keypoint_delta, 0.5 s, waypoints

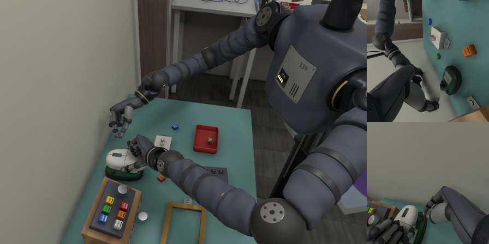R -172 676 662, -7 64 -76, -100 0 9, 0, tips 15 40 124, 17 51 125, 7 43 70, -10 40 63, -22 40 57. L -132 705 584, -80 59 8, -10 0 -100, 45, tips 16 -4 125, 14 -85 125, 6 -45 62, -10 -43 56, -22 -42 51. Camera 797, 4 68 74, 100 -6 0

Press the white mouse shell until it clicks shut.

R500500500t501504498i501495499m500500498r500501499l500501499 L485543516502499513499501482t499484500i502515499m500500500r500500500l500500500
